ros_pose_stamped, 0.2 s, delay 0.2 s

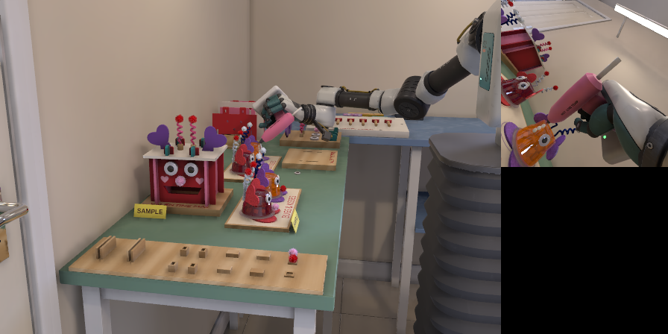R 603 -455 138, 90 27 -35, 14 59 80, 0, tips 17 25 123, 20 33 100, 5 35 103, -8 26 75, -19 34 78. Base. Camera 344 1145 434, 17 -95 -27, -98 -18 0
pose: {position: {x: 0.6027, y: -0.4554, z: 0.1376}, orientation: {x: 0.293, y: 0.768, z: 0.346, w: 0.453}}
gripper: {position: 0.0000}
thumb: {thumb_x: 0.0168, thumb_y: 0.0247, thumb_z: 0.1233}
index: {index_x: 0.0196, index_y: 0.0326, index_z: 0.1004}
middle: {middle_x: 0.0054, middle_y: 0.0354, middle_z: 0.1028}
ring: {ring_x: -0.0079, ring_y: 0.0264, ring_z: 0.0749}
little: {little_x: -0.0193, little_y: 0.0342, little_z: 0.0779}
base: {forward: 0.0000, left: 0.0000, turn_left: 0.000}

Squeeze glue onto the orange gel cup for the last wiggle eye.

pose: {position: {x: 0.5579, y: -0.3918, z: 0.1429}, orientation: {x: 0.350, y: 0.789, z: 0.436, w: 0.255}}
thumb: {thumb_x: 0.0167, thumb_y: 0.0244, thumb_z: 0.1232}
index: {index_x: 0.0196, index_y: 0.0327, index_z: 0.1004}
middle: {middle_x: 0.0054, middle_y: 0.0353, middle_z: 0.1027}
ring: {ring_x: -0.0083, ring_y: 0.0270, ring_z: 0.0699}
little: {little_x: -0.0141, little_y: 0.0352, little_z: 0.0737}
base: {forward: 0.0000, left: 0.0001, turn_left: 0.000}
